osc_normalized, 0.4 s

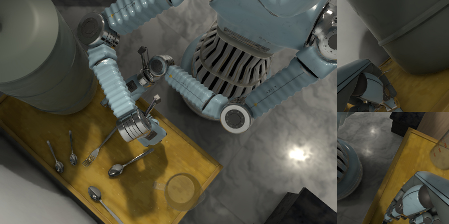R 463 -156 88, -41 -62 -67, 15 68 -72, 0, tips 18 82 126, 18 97 127, 7 71 79, -9 62 61, -21 61 53. L 454 -311 23, 10 -13 -99, -87 47 -15, 12, tips 17 -63 127, 16 -114 127, 6 -69 81, -9 -63 72, -21 -61 63. Camera 586 -27 1091, -17 -9 -98, -48 88 1

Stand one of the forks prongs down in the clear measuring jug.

[0.056, 0.140, 0.389, 0.089, -0.016, -0.040, 1.00, 0.000, 0.000, 0.000, 0.000, 0.000, 0.000, 0.000, 0.000, 0.000, -0.005, 0.010, -0.010, 0.000, 0.000, 0.000, -0.001, -0.047, 0.145, 0.042, -0.060, -0.070, 0.78, 0.013, 0.001, -0.004, 0.000, 0.000, 0.000, 0.000, 0.000, 0.000, 0.000, 0.000, 0.000, 0.000, 0.000, 0.000]
